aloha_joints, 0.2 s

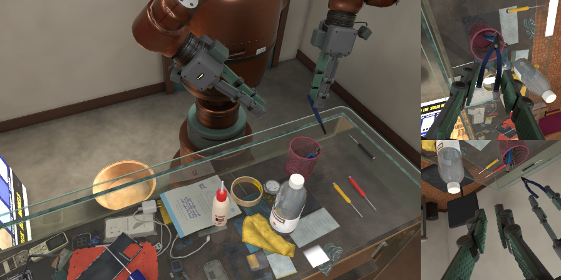R joints 140 9 130 85 -82 -104 -108, 641 -238 327, 39 67 -63, -86 50 0, 17. L joints 121 45 -93 78 -62 74 122, 609 -29 260, 21 -20 -96, 89 -36 27, 35. Torso joints 362. Camera 1122 -583 814, -62 31 -72, 42 91 3
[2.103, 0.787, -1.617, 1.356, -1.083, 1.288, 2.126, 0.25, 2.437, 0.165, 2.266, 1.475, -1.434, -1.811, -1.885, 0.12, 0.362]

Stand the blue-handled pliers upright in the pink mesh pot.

[2.057, 0.777, -1.591, 1.266, -0.985, 1.286, 2.197, 0.00, 2.437, 0.166, 2.266, 1.474, -1.435, -1.812, -1.885, 0.12, 0.362]
